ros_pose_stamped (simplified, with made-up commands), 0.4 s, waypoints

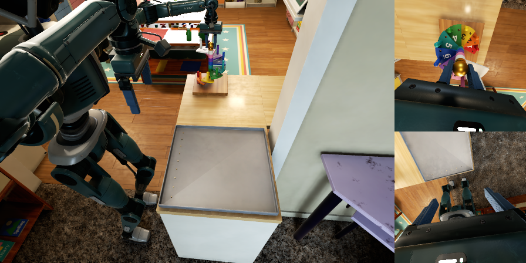R 331 -120 469, 0 0 -100, 0 -100 0, 110. L 471 584 259, 0 0 -100, -99 14 0, 32. Base. Camera 531 -547 801, -10 67 -74, 99 10 -4
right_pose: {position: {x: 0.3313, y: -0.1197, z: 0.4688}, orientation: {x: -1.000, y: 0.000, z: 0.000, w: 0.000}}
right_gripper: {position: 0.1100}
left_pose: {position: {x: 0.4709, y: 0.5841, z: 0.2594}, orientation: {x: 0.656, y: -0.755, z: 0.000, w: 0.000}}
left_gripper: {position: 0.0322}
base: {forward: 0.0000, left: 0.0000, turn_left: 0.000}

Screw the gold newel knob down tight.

right_pose: {position: {x: 0.3317, y: -0.1200, z: 0.4690}, orientation: {x: -1.000, y: 0.000, z: 0.000, w: 0.000}}
left_pose: {position: {x: 0.4720, y: 0.5830, z: 0.2584}, orientation: {x: 0.273, y: -0.962, z: 0.000, w: 0.002}}
left_gripper: {position: 0.0010}
base: {forward: -0.0001, left: -0.0002, turn_left: 0.000}
